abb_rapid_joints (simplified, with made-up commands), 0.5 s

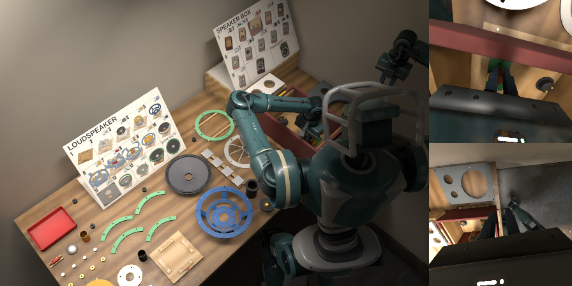R joints 129 56 -104 104 -65 103 95, 407 -273 312, -1 -1 -100, -73 -69 1, 22. L joints 93 15 -104 106 90 -76 36, 373 -2 68, 0 0 -100, 81 58 0, 12. Torso joints 380. Base. Camera -573 504 1430, 58 -8 -81, -14 -99 0
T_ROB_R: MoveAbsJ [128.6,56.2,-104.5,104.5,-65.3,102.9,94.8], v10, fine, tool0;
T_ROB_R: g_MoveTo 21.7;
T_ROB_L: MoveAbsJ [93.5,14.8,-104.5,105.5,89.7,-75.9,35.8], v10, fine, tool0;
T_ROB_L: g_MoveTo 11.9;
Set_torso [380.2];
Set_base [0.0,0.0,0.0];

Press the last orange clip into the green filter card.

T_ROB_R: MoveAbsJ [128.7,56.2,-104.5,104.3,-65.3,103.0,94.8], v10, fine, tool0;
T_ROB_L: MoveAbsJ [92.3,14.8,-105.5,105.5,87.9,-74.6,36.1], v30, fine, tool0;
T_ROB_L: g_MoveTo 0.2;
Set_torso [378.9];
Set_base [-0.1,0.2,0.0];
